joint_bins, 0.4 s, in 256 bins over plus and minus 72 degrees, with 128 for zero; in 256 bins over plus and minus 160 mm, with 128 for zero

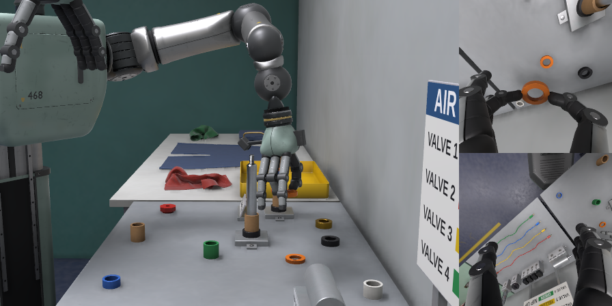R joints -21 147 52 110 -82 53 61, 434 -219 438, 0 0 -100, 0 100 0, 126, tips 0 -75 145, 23 74 147, 0 74 147, -23 74 147. L joints 109 39 -114 100 -72 4 66, 583 231 158, 16 1 -99, -11 99 0, 38, tips 0 28 129, 23 -78 144, 0 -27 131, -23 -78 145. Torso joints 706. Base. Camera 1152 -733 445, -59 79 -18, 80 60 0

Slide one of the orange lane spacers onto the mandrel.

128 128 128 128 128 128 128 255 128 128 128 128 128 128 128 128 128 128 128 128 155 144 116 157 124 136 148 47 128 128 128 128 128 128 128 128 128 128 128 128 129 128 128 128
